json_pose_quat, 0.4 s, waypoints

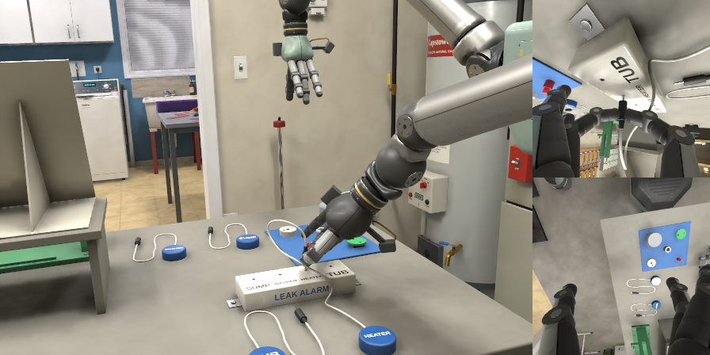R 520 -396 315, 0 0 -100, 0 100 0, 126, tips 0 -76 145, 23 103 129, 0 74 147, -23 103 129. L 630 12 61, 57 -36 -74, 52 86 -2, 6, tips 0 14 130, 23 -78 145, 0 -10 132, -23 -78 145. Base. Camera 856 758 391, -20 -95 -23, -97 22 -4
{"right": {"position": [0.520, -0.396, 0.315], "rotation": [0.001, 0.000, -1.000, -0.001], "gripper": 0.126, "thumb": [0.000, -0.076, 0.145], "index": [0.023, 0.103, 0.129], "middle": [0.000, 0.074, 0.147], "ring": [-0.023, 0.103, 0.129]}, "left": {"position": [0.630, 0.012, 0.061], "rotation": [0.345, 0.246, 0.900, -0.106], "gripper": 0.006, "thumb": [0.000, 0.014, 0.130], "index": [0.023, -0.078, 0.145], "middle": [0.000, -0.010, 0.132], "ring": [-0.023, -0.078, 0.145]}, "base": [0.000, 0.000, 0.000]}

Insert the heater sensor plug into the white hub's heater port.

{"right": {"position": [0.520, -0.396, 0.314], "thumb": [0.000, -0.075, 0.145], "index": [0.023, 0.102, 0.129], "ring": [-0.023, 0.102, 0.129]}, "left": {"position": [0.630, 0.013, 0.057], "rotation": [0.343, 0.246, 0.900, -0.106], "gripper": 0.000, "thumb": [0.000, -0.012, 0.108], "index": [0.023, -0.077, 0.146], "middle": [0.000, 0.027, 0.093], "ring": [-0.023, -0.077, 0.145]}}
